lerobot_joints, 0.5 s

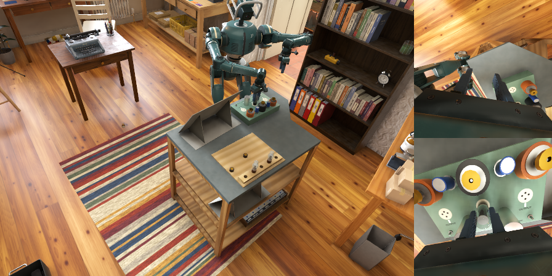R joints 86 8 -91 70 -93 88 -140, 514 3 106, 0 0 -100, 39 -92 0, 29. L joints 96 72 -81 133 -79 100 -42, 319 271 209, 0 1 -100, 97 -23 0, 47. Torso joints 354. Base. Camera 1979 -783 1282, -68 20 -70, 23 97 5
{"right_j1.pos": 85.8, "right_j2.pos": 8.2, "right_j3.pos": -90.6, "right_j4.pos": 70.4, "right_j5.pos": -93.3, "right_j6.pos": 87.6, "right_j7.pos": -140.4, "right_grip.pos": 26, "left_j1.pos": 95.9, "left_j2.pos": 72.4, "left_j3.pos": -81.4, "left_j4.pos": 132.8, "left_j5.pos": -79.3, "left_j6.pos": 99.7, "left_j7.pos": -41.8, "left_grip.pos": 43, "t1.pos": 354.4, "forward.pos": 0.0, "left.pos": 0.0, "turn_left.pos": 0.0}

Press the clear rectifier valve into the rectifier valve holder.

{"right_j1.pos": 85.9, "right_j2.pos": 8.3, "right_j3.pos": -90.7, "right_j4.pos": 70.6, "right_j5.pos": -93.5, "right_j6.pos": 87.4, "right_j7.pos": -140.3, "right_grip.pos": 19, "left_j1.pos": 96.0, "left_j2.pos": 72.3, "left_j3.pos": -81.3, "left_j4.pos": 132.7, "left_j5.pos": -79.1, "left_j6.pos": 99.8, "left_j7.pos": -41.9, "left_grip.pos": 43, "t1.pos": 353.6, "forward.pos": 0.1, "left.pos": -0.1, "turn_left.pos": 0.0}
